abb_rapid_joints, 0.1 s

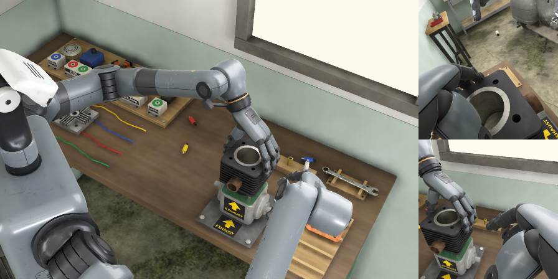R joints 31 73 -6 111 109 -74 20, 534 -218 279, -27 49 -82, 88 48 0, 70, tips 17 -13 122, 29 104 124, 6 44 74, -13 40 66. L joints 59 38 -40 101 83 -75 5, 563 -26 197, -20 -11 -97, -46 89 0, 96, tips 18 11 122, 30 -112 119, 6 -108 125, -18 -111 119. Torso joints 607. Base. Camera 13 -780 1219, 35 60 -72, 87 -48 2
T_ROB_R: MoveAbsJ [30.8,72.6,-5.9,111.2,109.5,-74.0,20.4], vmax, fine, tool0;
T_ROB_R: g_MoveTo 70.2;
T_ROB_R: Set_thumb [16.7,-13.0,121.6];
T_ROB_R: Set_index [28.8,104.0,124.2];
T_ROB_R: Set_middle [5.6,43.5,74.4];
T_ROB_R: Set_ring [-13.1,40.2,66.3];
T_ROB_L: MoveAbsJ [59.2,38.1,-40.4,100.7,83.0,-75.4,4.7], vmax, fine, tool0;
T_ROB_L: g_MoveTo 96.0;
T_ROB_L: Set_thumb [17.6,11.0,121.7];
T_ROB_L: Set_index [29.7,-111.6,119.2];
T_ROB_L: Set_middle [5.6,-108.4,124.7];
T_ROB_L: Set_ring [-18.4,-110.7,118.6];
Set_torso [606.8];
Set_base [0.0,0.0,0.0];

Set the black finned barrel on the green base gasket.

T_ROB_R: MoveAbsJ [30.6,72.7,-5.7,111.5,109.5,-73.9,20.5], vmax, fine, tool0;
T_ROB_R: g_MoveTo 70.6;
T_ROB_R: Set_thumb [16.8,-13.3,122.3];
T_ROB_R: Set_index [28.5,105.9,123.9];
T_ROB_R: Set_middle [5.6,43.5,74.5];
T_ROB_R: Set_ring [-13.3,40.2,66.4];
T_ROB_L: MoveAbsJ [57.3,38.0,-41.2,100.9,81.7,-73.9,3.9], vmax, fine, tool0;
T_ROB_L: g_MoveTo 89.3;
T_ROB_L: Set_thumb [13.4,-10.4,123.7];
T_ROB_L: Set_index [29.7,-88.8,125.1];
T_ROB_L: Set_middle [5.6,-86.8,126.1];
T_ROB_L: Set_ring [-16.4,-97.9,122.6];
